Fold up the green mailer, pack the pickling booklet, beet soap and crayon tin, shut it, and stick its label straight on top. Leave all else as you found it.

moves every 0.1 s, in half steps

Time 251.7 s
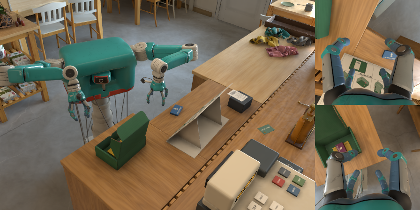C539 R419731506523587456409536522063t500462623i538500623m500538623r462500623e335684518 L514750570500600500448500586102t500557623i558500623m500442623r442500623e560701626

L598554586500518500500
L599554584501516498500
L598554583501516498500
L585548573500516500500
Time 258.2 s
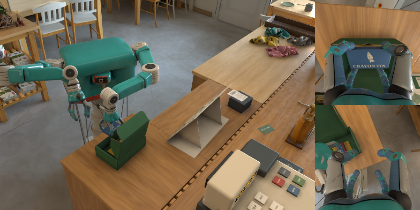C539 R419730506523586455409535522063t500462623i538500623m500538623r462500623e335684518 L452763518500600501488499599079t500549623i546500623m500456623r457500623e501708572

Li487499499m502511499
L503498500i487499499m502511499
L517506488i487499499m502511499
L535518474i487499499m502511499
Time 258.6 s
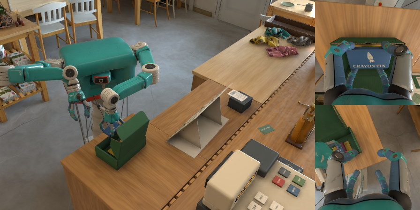C539 R419730506523586455409536522063t500462623i538500623m500538623r462500623e335684518 L453763517500600500488500599079t500549623i546500623m500456623r457500623e501709572

L543530467i487499499m502511499
L543540467i487499499m502511499
L528548476i487499499m502511499
L518556486i487499499m502511499
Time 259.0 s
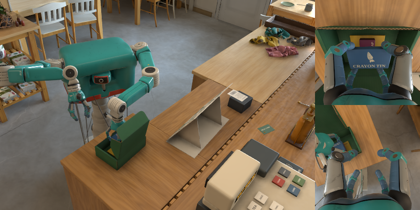C539 R419731506523587455409535522063t500462623i538500623m500538623r462500623e335684518 L462772511500600501488499599079t500549623i546500623m500456623r457500623e501714571

L509554495i487499499m502511499
L503544500i487499499m502511499
L500522500i487499499m502511499r507499500
Li487499499m502511499r507499500
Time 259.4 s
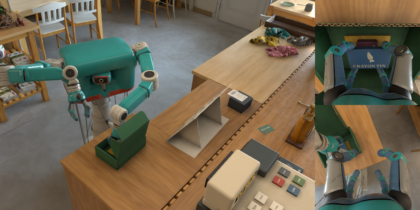C539 R419731506523587455409535522063t500462623i538500623m500538623r462500623e335684518 L463782510500600501488500599079t500549623i546500623m500456623r457500623e500720571

Li487499499m503511499r507499500
Li487499498m503511498r507499499
Li487499498m503511498r507499499
L499500502i487499499m503511499r507499499
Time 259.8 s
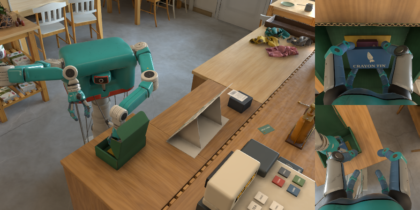C539 R419731506523586455409535522063t500462623i538500623m500538623r462500623e335684518 L463782510500600500488500599079t500549623i546500623m500456623r457500623e500720571

L499506502i487499499m503511499r507499499
L499508502i487499499m503511499r507499499
L499508502i487499499m503511499r507499499
L499508502i487499498m503511498r507499499
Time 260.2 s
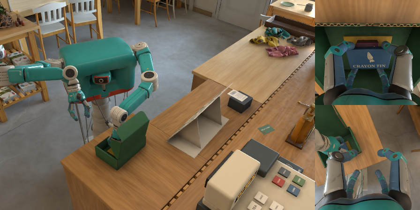C539 R419731506523586455409535522063t500462623i538500623m500538623r462500623e335684518 L463784510500600500488500599079t500549623i546500623m500456623r457500623e500721571

L499496502i487499499m503511499r507499499
Li487499499m503511499r507499500
Li487499499m503511499r507499500
Li487499499m503511499r507499500
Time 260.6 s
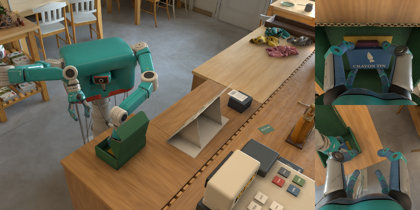C539 R419731506523587455409535522063t500462623i538500623m500538623r462500623e335684518 L463784509500600500488500599079t500549623i546500623m500456623r457500623e500720571

Li487499499m503511499r507499499
Li487499499m503511499r507499499
Lt500497500i489499499m502510499r506499499
Lt500499500i495500500m501504500r502500500
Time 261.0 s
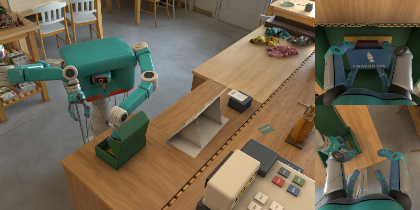C539 R419731506523586455409535522063t500462623i538500623m500538623r462500623e335684518 L463784510500600500488500599079t500549623i546500623m500456623r457500623e500720571

Lt500501500i501500500m500499500r499500500
Lt500502500i502500500m500498500r498500500
Lt500503500i503500500m500497500r497500500
Lt500504500i504500500m500496500r496500500
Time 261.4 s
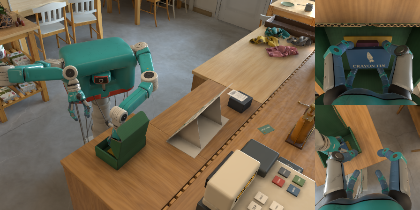C539 R419731506523586455409535522063t500462623i538500623m500538623r462500623e335684518 L463784510500600500488500599084t500551623i548500623m500454623r455500623e500720571

Lt500504500i505500500m500493500r492500500
Lt500501500
Li502500500m500496500
Lm500499500
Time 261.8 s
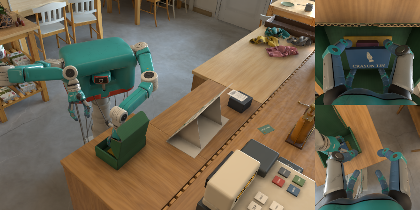C539 R419731506523586455409535522063t500462623i538500623m500538623r462500623e335684518 L463784510500600500488500599092t500553623i553500623m500448623r448500623e500720571

hold
hold
hold
L500466503
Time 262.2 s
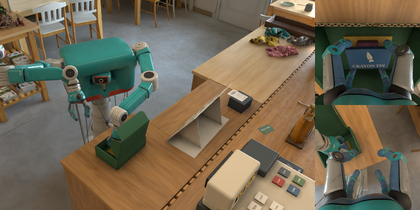C539 R419731506523586455409535522063t500462623i538500623m500538623r462500623e335684518 L463784510500600500488500599092t500553623i553500623m500448623r447500623e500720571

L498434503
L485418513
L471420528500498500500t500495500i496500500m500504500r504500500
L465422539499488502500t500494500i495500500m500510500r510500500
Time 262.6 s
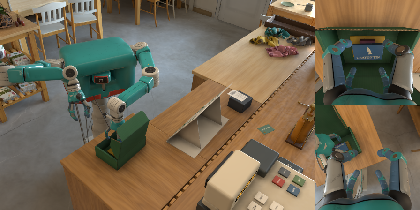C539 R419731506523586455409536522063t500462623i538500623m500538623r462500623e335684518 L460769512500600500488500599091t500552623i552500623m500448623r448500623e502712572

L473426545498470506500i495500500m500505500
L498422542495444509500i495500500m500505500r505500500
R504496501501502498500t500496500i504500500m500505500r496500500 L526414535495422514500i495500500m500503500r503500500
R532488494503510492500t500494500i505500500m500506500r494500500 L540408533493408515500i495500500
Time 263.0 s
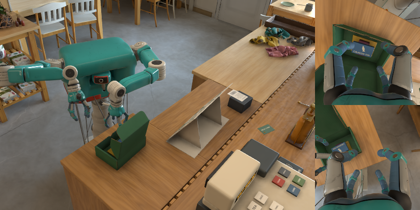C539 R419730506523587456409536522064t500461623i539500623m500538623r462500623e335684518 L459752520495600496451501587079t500547623i546500623m500455623r456500623e512702575

R564476489509522485500t500495500i505500500 L543410536493404515500t500497500
R593468481514532478500 L547414537494404518500t500499500i499500500
R610462476516538472500 L552420540495404519500t500495499i492500499m500508499r508500499
R618460475518540471500 L559430545498406522500t500497500i499500500m500501500r501500500
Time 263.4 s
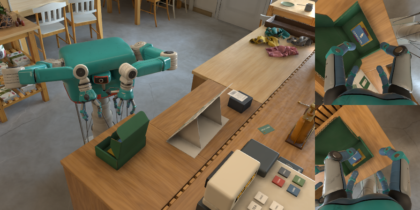C539 R438725502527587459423545545073t500456623i543500623m500543623r457500623e351683514 L469734528489598485406495535074t500545623i543500623m500458623r458500623e527693585

R618460478518540471500e602490493 L564448552500406526500t500495499i493500499m500507499r507500499
R618460478518540471500 L562492548502406530500t500499500i503500500m500497500r497500500
R620458476516540469500 L555540543506408532500r497500500
R618460475516540469500 L547574534507410533500
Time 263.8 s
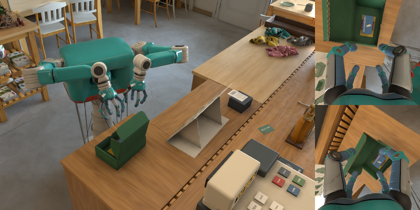C539 R464717498534587463450550571074t500456623i543500623m500544623r456500623e374682514 L482732538482595476409475468069t500542623i541500623m500459623r460500623e543692600

R618464475516540469500 L539586528507410536500t500501500
R617482477518540471500 L526592522511412539500e544548544
R611502477519538472500 L515598514514412541500e534550534
R594520479517532475500 L508600506514414541500
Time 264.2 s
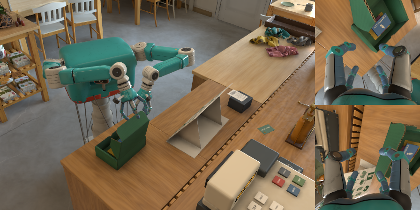C539 R489713493540585465484544588074t500456623i543500623m500544623r456500623e397685520 L488752542474591469457460419072t500543623i542500623m500458623r458500623e553702610

R569526483512524481500 L506598505514418541500
R537516491506514489500 L502582507511430534500
L501560506509446527500
L500530503506470515500
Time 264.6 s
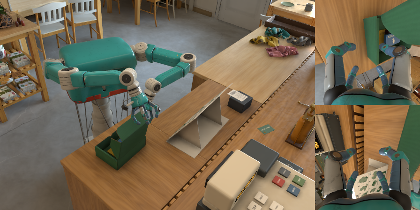C539 R499717491543583466498539592074t500456623i543500623m500544623r456500623e406689523 L488770543469587461513464408072t500543623i543500623m500457623r458500623e557714614

hold
R499498502 L500498500
hold
hold
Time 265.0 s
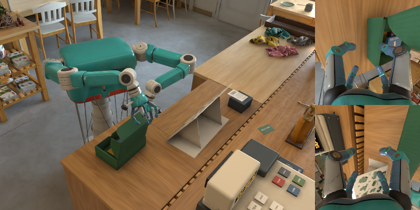C539 R499717491544583465498539592074t500456623i543500623m500544623r456500623e406688523 L488772543469587461517465408072t500543623i543500623m500457623r458500623e557715614

hold
R490518513500498500500 L486512502498498499500
R478534526 L476524502498496499500
R460528535503498502500 L479520501
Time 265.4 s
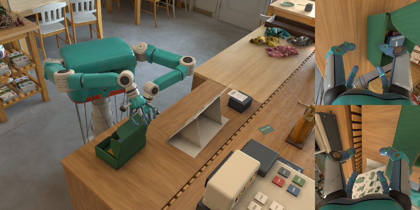C539 R496722494544583466497539592074t500456623i543500623m500544623r456500623e402690520 L486775543470587460519465408072t500543623i543500623m500457623r458500623e556717612

R449512544505498506500
R443508547505500506500
R443510547505500506500 L500496503
R443516544507500508500
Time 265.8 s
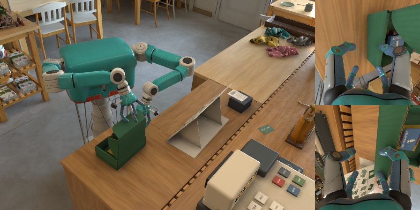C539 R484725503540586469495536593074t500456623i543500623m500543623r456500623e391688516 L485775543470587460519465408072t500543623i543500623m500457623r458500623e555718611

R446522544507500508500m500500501
R449526544507500508500
R450530542507500508500
R452538539508500509500m500501500e471502492
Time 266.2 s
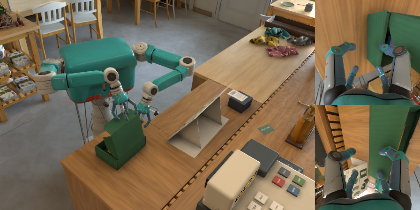C539 R472732512535590473493531595073t500456623i543500623m500543623r456500623e383688513 L485775543470587460519465408072t500543623i543500623m500457623r458500623e555718611

R457546535507500511500 L498498499
R464554530505500509500i501500500m500502500 L490504490
R470558525507500508500 L483512482
R475556519 L488520486e487508480
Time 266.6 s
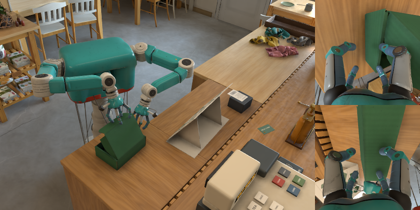C539 R465744518530593477492526596073t500456623i544500623m500542623r456500623e379691511 L483777540470587460519465408072t500543623i543500623m500457623r458500623e554720609

R482552514m500503500 L496522495
R489546511 L502520501
R495538504m500503500
R500524500498500499500 Lr501500502
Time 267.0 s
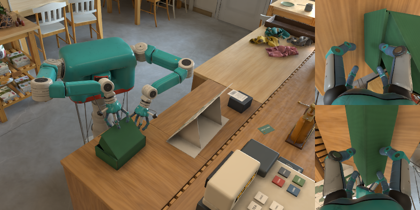C539 R462753520529593478491526596075t500456623i544500623m500544623r456500623e378696509 L483778540468585459519464409072t500543623i543500623m500457623r456500621e554720609

Rm500502501 L499516502
Lr501500503
Ri499500500
R502500497m500499500
R502514497498500496500 Lr502500503
R504530495495500494500m500498500
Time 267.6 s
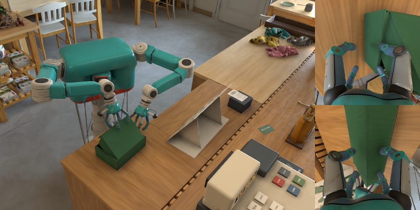C539 R463754520530592477492527596076t500456623i545500623m500546623r456500623e378697509 L483778540467585459519464409072t500543623i543500623m500457623r456500622e554720609

R505538494498500496500i498500501 Lr502500503
R506538492502500501500m500498500
R506538492505500506500m500497500
R505538494507498511500
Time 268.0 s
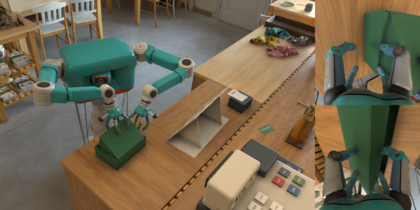C539 R463762520529593478491526596076t500456623i545500624m500546623r456500623e379702508 L483778540467585459519464409072t500543623i543500623m500457623r457500623e554720609

R497534500509498512500i497500500m500497500
R489532507512500514500i496500500m500496500
R479526514514500518500t500503500i495500499m500495500r505500500e507504501
R471518521515500519500t500507499i490500498m500490499r512500499 L499516502
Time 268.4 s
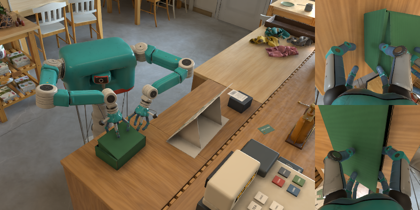C539 R461769521520597485489517598077t500455623i545500624m500545623r452500623e381704508 L483778540467585459519464409072t500543623i543500623m500457623r457500623e554720609

R468508526515500519500t500510499i487500498m500487498r516500499 L504502511
R468506526515500519500t500508499i488500498m500487498r516500498 L514484521
R472506524511498516500t500495501i506500501m500506501r497500501 L518466526r503500501
R478510518509498512500t500492501r491500501 L518458526r501500499
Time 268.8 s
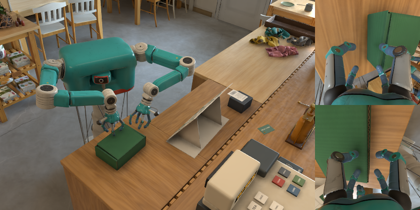C539 R454771526507600495487506599056t500464622i534500622m500534622r466500622e381705508 L486775543469586460519465408072t500543623i543500623m500457623r458500625e556717612

R488518509505500506500m500510501r487500502 L509472517r500500498
R500522500502500504500r490500501 Lr499500498
R504514498
R501508498500500503500
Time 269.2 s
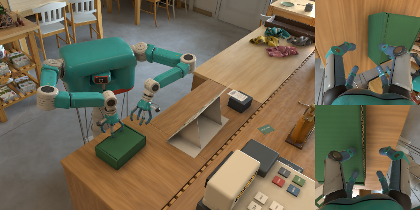C539 R453774527504600497487503599073t500456623i544500623m500543623r458500623e382706508 L487772545470587460519464408072t500543623i543500623m500457623r458500623e557715614

Rr493500501
Rr492500501
hold
hold
R500484497 L544496529496498492500t500492500i492500500m500508500r508500500
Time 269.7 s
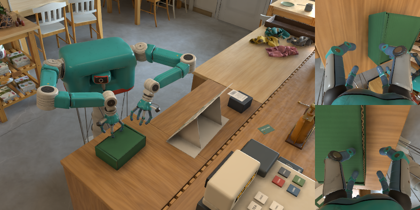C539 R453774527504600498486503599074t500456623i544500623m500543623r457500623e382706508 L488772546470587460518464408072t500543623i542500623m500458623r458500623e557715614

R500462490502502501500t500504500i496500500m500496500r500500501 L586494556495496484500t500488500i488500500m500512500r512500500
R499452466505500494500t500512500i488500500m500488500r511500500 L603494570494496478500t500488500i488500500m500512500r512500500
R492460435511498486500t500512500i488500500m500488500r511500500 L599494569494498478500t500498500i498500500m500502500r502500500e523466604
R486474411517500481500t500512500i488500500m500488500r512500500 L598494566496498479500t500492498i488500497m500512497r512500497e516462611
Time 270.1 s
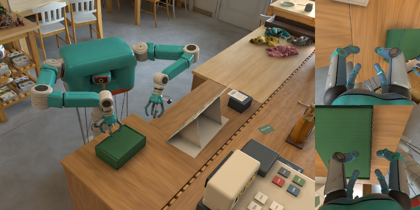C539 R452766517510599504486498599054t500467623i534500623m500534623r462500624e376704507 L509771560485588456515458411051t500532623i532500623m500468623r468500623e563709635

R487480402519500479500t500513500i487500500m500488500r512500500 L601494566496498479500t500497500i497500500m500503500r503500500
R488480397518498476500t500506500i489500500m500489500r513500500 L601496568496496479500i496500500m500504500r504500500
R487478396517498475500t500506500i494500500m500495500r512500500 L600494567494496478500t500494499i492500498m500509498r509500498
R485480395518498476500i496500500m500496500r506500500 L600494567494498478500t500485494i478500491m500522490r523500490
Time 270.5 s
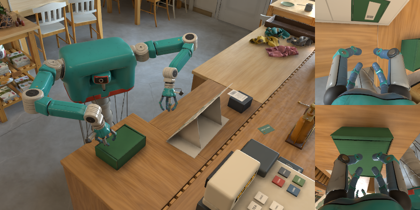C539 R450762495527595518484486598034t500476623i524500624m500524623r475500624e366710506 L531770574500588452510452413036t500525622i524500621m500476622r476500622e562703660

R487480399517498478500t500505498i493500497m500493497r507500497 L600496567496498479500t500498499i497500499m500504499r504500499
R490484409516498479500t500514494i479500491m500479491r519500491 L600496567496496479500t500505502i507500503m500492503r492500503
R490486424512500484500t500501500i499500500m500499500r501500500 L600494567496496479500
R494490455506500489500t500497502i505500502r497500502 L601494568496498479500m500491503
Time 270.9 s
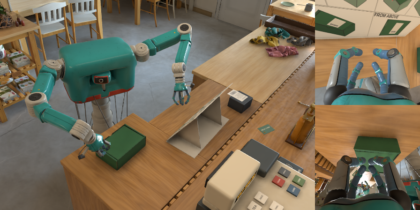C539 R449759477538588529481477595016t500484621i513500620m500514620r485500620e370715506 L553770589514585450504449414039t500527623i526500622m500474623r475500623e555695680

Rt500493503 L601496568494498478500
L600494567493496479500e458478554
L600494567495496481500
L601494566496496479500
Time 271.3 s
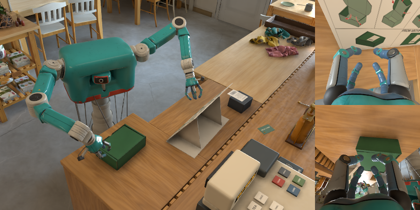C539 R449759477539587529480477595029t500479623i521500623m500521623r479500623e370715506 L575769603528580447498445417042t500527623i527500623m500472623r472500623e545690692

L600496567494496478500
L600494567494498478500
Rm500501500 L600494567496498479500
L600496567496496479500
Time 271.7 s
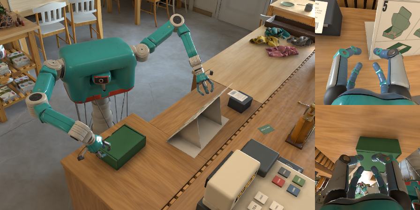C539 R449759477539587529480477595029t500478623i522500623m500521623r479500623e370715506 L597768617541572445490443418042t500527623i527500623m500472623r472500623e541687695

L600496567494496478500
L597494565493496479500
L596492562495498481500e518492471
L596492562495498481500e523502470
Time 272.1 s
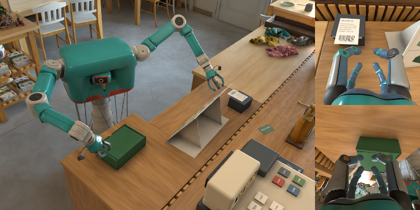C539 R449758477539587529480477595030t500478623i522500623m500522623r479500623e370715506 L618768631553563443483442420042t500527623i527500623m500472623r472500623e543685692

L598494563496496479500
L567494544497496485500
L527496518
hold
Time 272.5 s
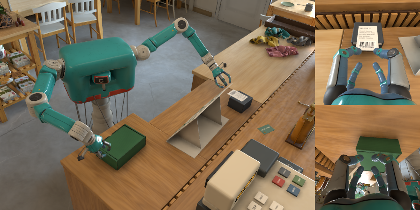C539 R449759477539587529480477595030t500478623i522500623m500522623r479500623e370715506 L629767639559557443480442421042t500527623i527500623m500472623r472500623e547688689

hold
L514508488
L527520475500502500500
L532526469
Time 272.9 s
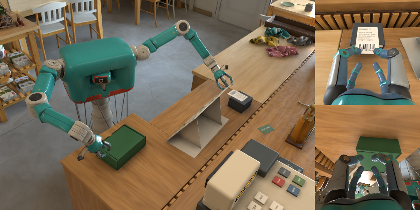C539 R449759477539587529480477595030t500478623i522500623m500522623r479500623e370715506 L633770635558557442479442421042t500527623i527500623m500472623r472500623e549692687

L532522472500502500500
L528516476
L523512480
L513506487
